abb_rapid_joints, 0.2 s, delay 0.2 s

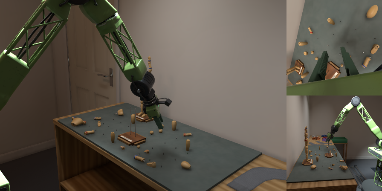R joints 16 35 115 51 6 -17, 845 -201 994, 45 -5 -89, -67 -68 -30, 38. Torso joints 662. Base. Camera -25 -1042 1487, 64 71 -28, 75 -67 1
MoveAbsJ [15.7,34.7,115.1,50.6,5.7,-17.0], vmax, fine, tool0;
g_MoveTo 37.8;
Set_torso [662.4];
Set_base [0.0,0.0,0.0];

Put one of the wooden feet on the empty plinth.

MoveAbsJ [15.0,35.7,119.5,64.6,-6.4,-22.8], vmax, fine, tool0;
